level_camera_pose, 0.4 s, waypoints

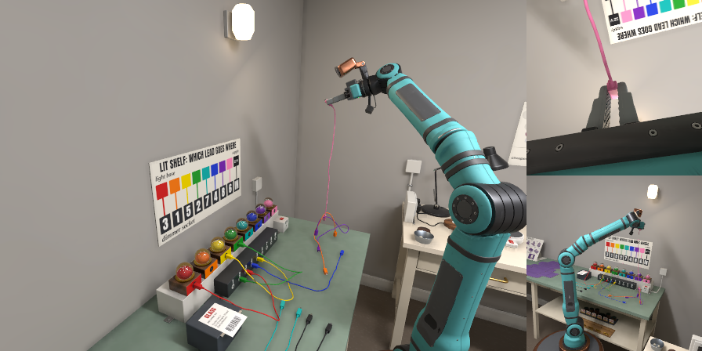R 269 28 1126, -83 37 41, -44 1 -90, 12. Camera 681, 0 29 96, 100 -1 0
R567507531417537541456501410012

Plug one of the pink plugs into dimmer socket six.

R566511515417538541456500410000
